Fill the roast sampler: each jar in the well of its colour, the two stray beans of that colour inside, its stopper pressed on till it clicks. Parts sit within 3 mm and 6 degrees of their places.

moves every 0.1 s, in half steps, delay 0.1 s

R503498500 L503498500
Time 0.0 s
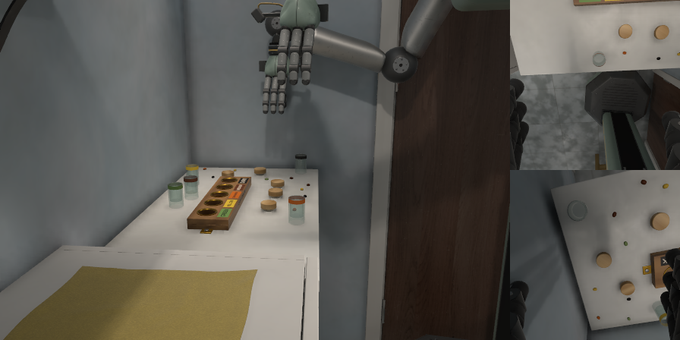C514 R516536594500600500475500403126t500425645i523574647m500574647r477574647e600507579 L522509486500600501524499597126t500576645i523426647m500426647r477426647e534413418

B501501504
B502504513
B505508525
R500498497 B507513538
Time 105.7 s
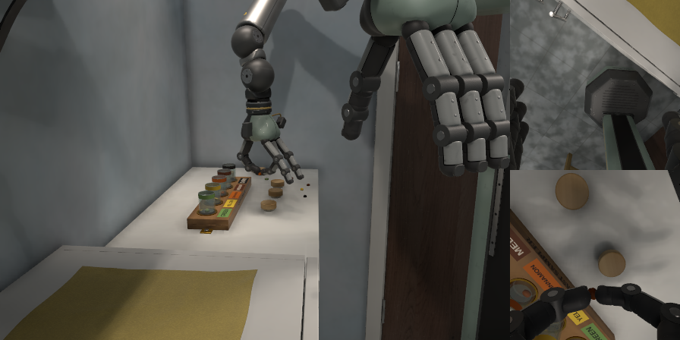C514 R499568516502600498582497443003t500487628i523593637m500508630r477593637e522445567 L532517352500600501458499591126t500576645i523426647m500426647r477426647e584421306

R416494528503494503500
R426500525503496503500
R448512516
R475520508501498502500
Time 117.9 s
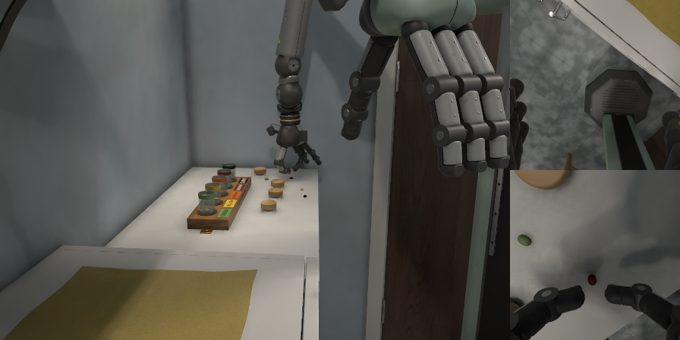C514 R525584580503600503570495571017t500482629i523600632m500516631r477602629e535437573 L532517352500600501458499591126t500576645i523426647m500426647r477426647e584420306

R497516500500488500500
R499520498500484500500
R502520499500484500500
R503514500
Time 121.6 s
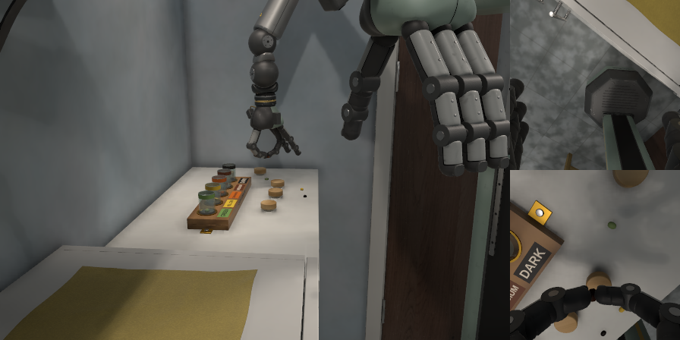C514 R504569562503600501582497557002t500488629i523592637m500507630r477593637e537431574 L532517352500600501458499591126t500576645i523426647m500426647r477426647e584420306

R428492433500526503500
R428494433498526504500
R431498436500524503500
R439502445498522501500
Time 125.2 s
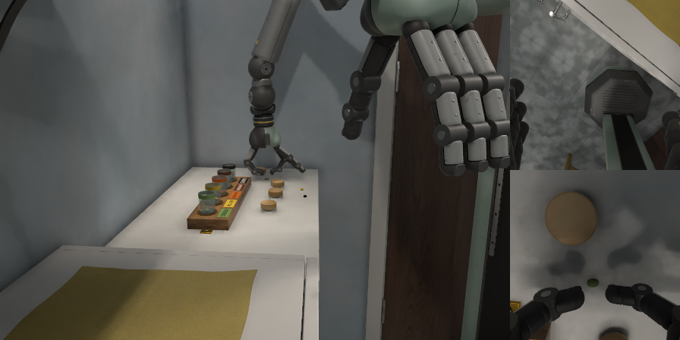C514 R506586578505600500599495514018t500481629i523600631m500517631r477602629e530442571 L532517352500600501458499591126t500576645i523426647m500426647r477426647e584420306

R502516499
hold
hold
Rt500499502
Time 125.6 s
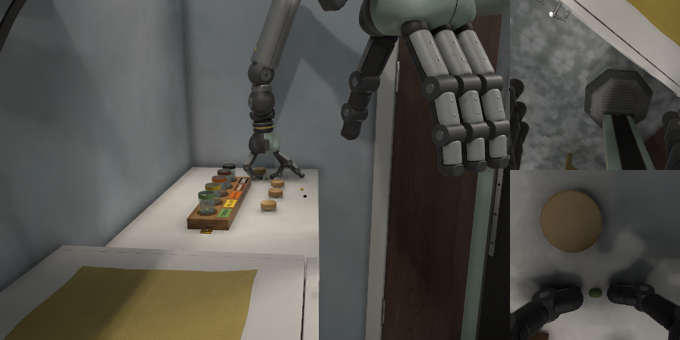C514 R506589578505600501599495514020t500481628i523600631m500518631r477602629e528445570 L532517352500600501458499591126t500576645i523426647m500426647r477426647e584420306

Rt500503501i500502498m500496500
Rt500505501m500495500
Rm500495500
R504502499m500495500
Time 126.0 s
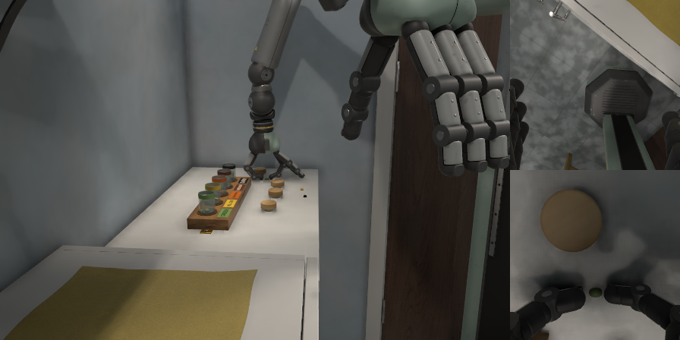C514 R506589578505600501599495514013t500483628i523600632m500515631r477602629e528445570 L532517352500600501458499591126t500576645i523426647m500426647r477426647e584420306

Rt500502501m500497500
Rt500502501
Rt500499500m500498499
Rt500501500i500501499m500495498r500497503
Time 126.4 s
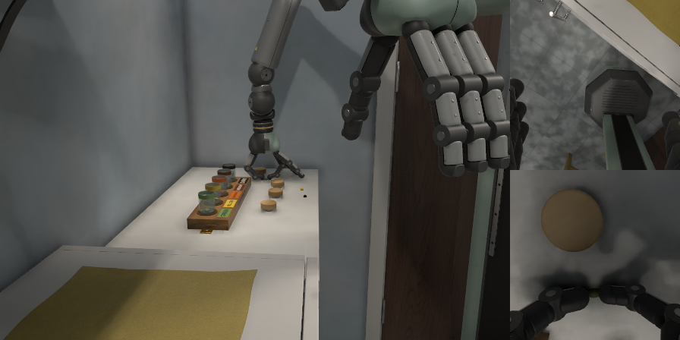C514 R505589578505600501599495514008t500486628i523600632m500511631r477602629e528445570 L532517352500600501458499591126t500576645i523426647m500426647r477426647e584420306

Ri500497502m500494497r500494505
Rt500502500i500495504r500494505
Ri500496503m500496499r500494505
Ri500497502r500494505
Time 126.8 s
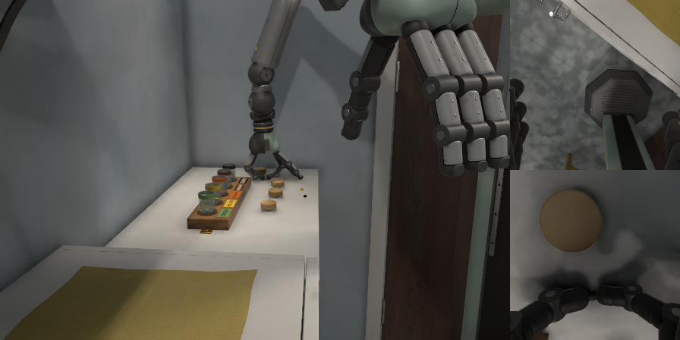C514 R506589578505600501599495514005t500486628i523595636m500509630r477597634e528446570 L532517352500600501458499591126t500576645i523426647m500426647r477426647e584420306

Rr500493505
Rt500503499m500496498r500494504
Ri500499501
R499500498m500497498r500495503
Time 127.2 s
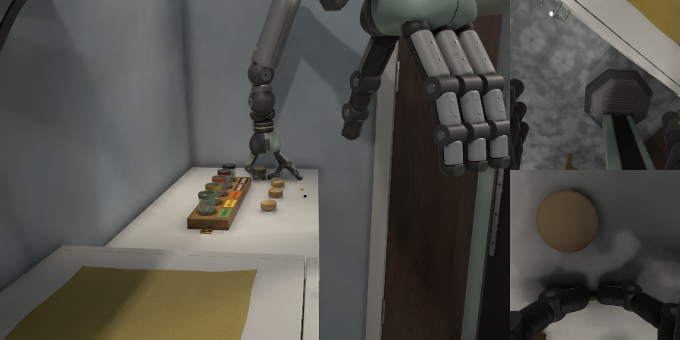C514 R506589578506600501599494513005t500486628i523592638m500508630r477593637e528446570 L532517352500600501458499591126t500576645i523426647m500426647r477426647e584420306

R499494498t500502500m500497499
R499490498i500501499m500498499
R502486499t500502500m500498499
R503486497500500500500i500503498m500498499r500499500
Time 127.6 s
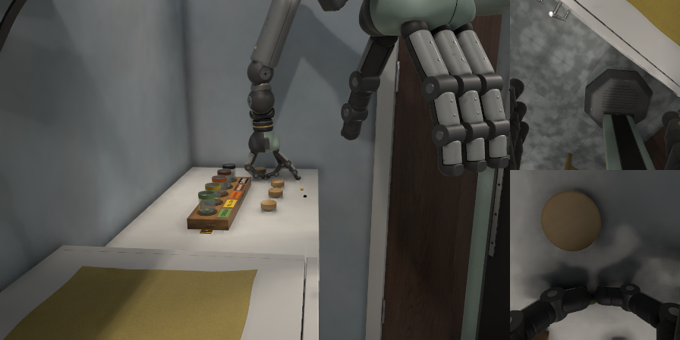C514 R506588578505600500599495514002t500487628i523592638m500507630r477589639e529445570 L532517352500600501458499591126t500576645i523426647m500426647r477426647e584420306

Ri500504497r500501499
Rr500502498
Rt500502501i500510492m500499501r500514490
Rt500504501m500499502
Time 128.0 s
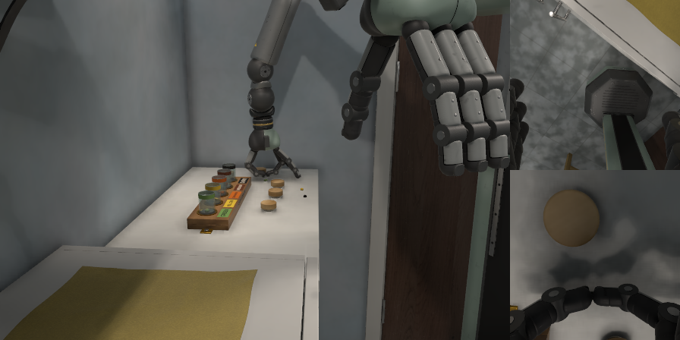C514 R506587577506600501599494514000t500488628i523593637m500505629r477590638e529444571 L532517352500600501458499591126t500576645i523426647m500426647r477426647e584420306

Rt500504501
Rt500505500
R503496500t500497500m500505500
R503494500t500493499m500508499r500501499
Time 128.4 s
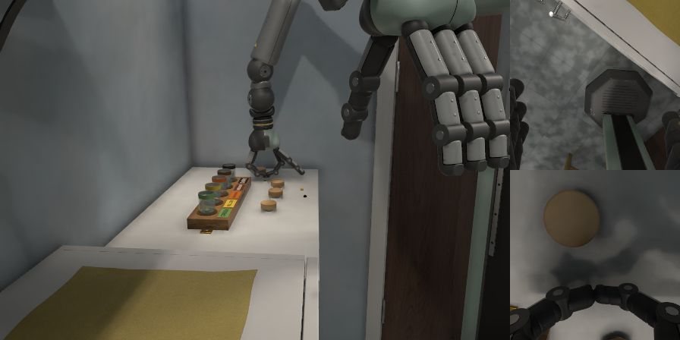C514 R506587577506600500599494514000t500491630i523601630m500506632r477602630e529444571 L532517352500600501458499591126t500576645i523426647m500426647r477426647e584420306

Rt500491500m500510499
Rt500493500
Rm500504500
hold
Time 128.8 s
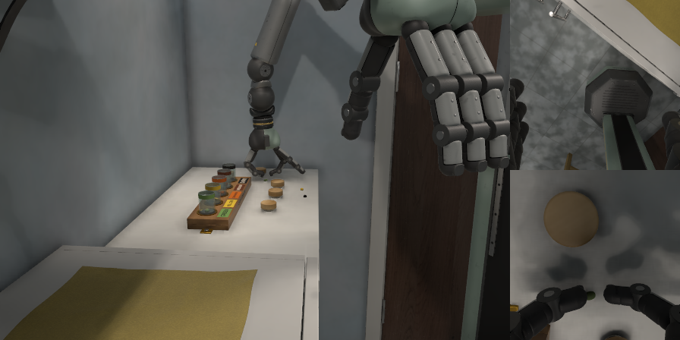C514 R506586578506600501599494514015t500483629i523601630m500516631r477603629e529443571 L532517352500600501458499591126t500576645i523426647m500426647r477426647e584420306

R502494499500502500500
R502486499501504502500
R502484499501504502500
R503488500500504500500
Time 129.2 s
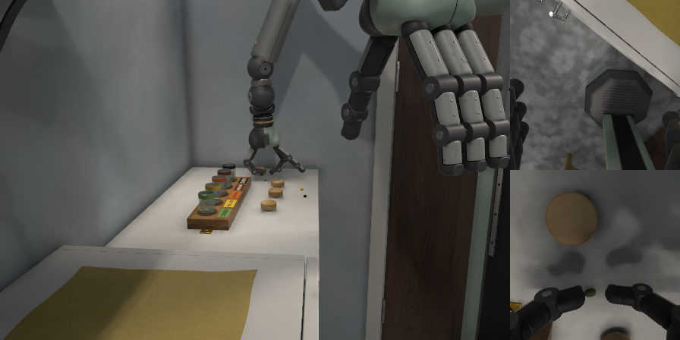C514 R506585578505600501599495512017t500482629i523601630m500516631r477603629e530442571 L532517352500600501458499591126t500576645i523426647m500426647r477426647e584420306

R503494500498504501500
hold
R502498499
hold
hold
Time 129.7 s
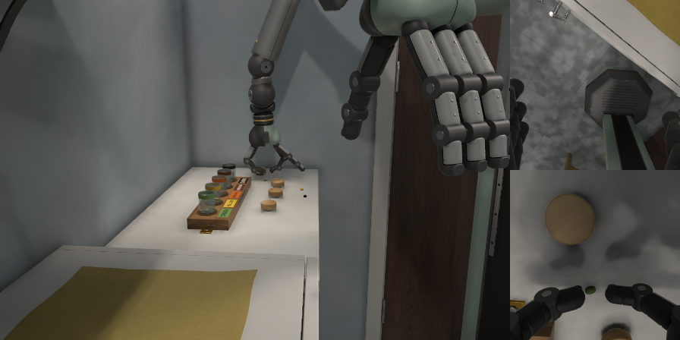C514 R506584578505600500599495510017t500482629i523601630m500516631r477603629e531441572 L532517352500600501458499591126t500576645i523426647m500426647r477426647e584420306

R499506487500492500500t500498500m500502500
R497516479500482500500
R498520483502478499500m500501500
R500520494502480499500
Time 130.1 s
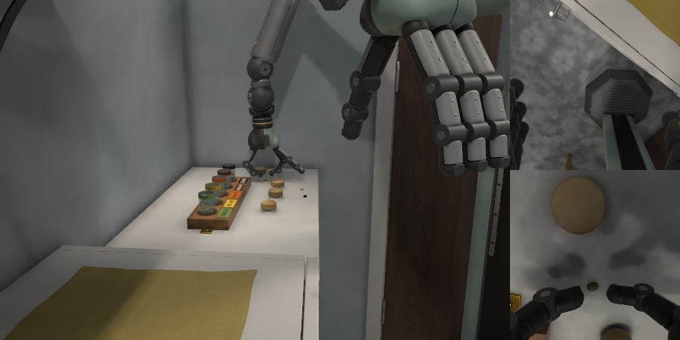C514 R505586575505600501598495518019t500481629i523601630m500518631r477603629e530443571 L532517352500600501458499591126t500576645i523426647m500426647r477426647e584420306

R502516499500488500500
R503510500
hold
hold
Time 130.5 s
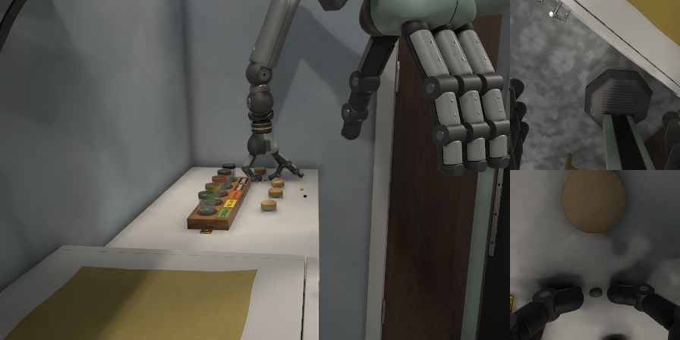C514 R505589575505600501597495526019t500481628i523601630m500518631r477603629e528446570 L532517352500600501458499591126t500576645i523426647m500426647r477426647e584420306

R504502499t500501501m500498500
Rt500504501m500495500
Rm500495500
Rm500495500
Rt500503501
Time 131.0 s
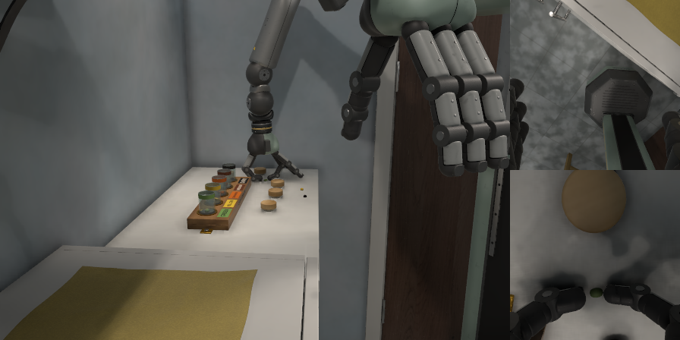C514 R505589575505600501597495526013t500484628i523601630m500514631r477603629e528446570 L532517352500600501458499591126t500576645i523426647m500426647r477426647e584420306

hold
Rt500503501
Rt500499500i500500499m500497498r500499501
Rt500501499i500497502m500494497r500494505
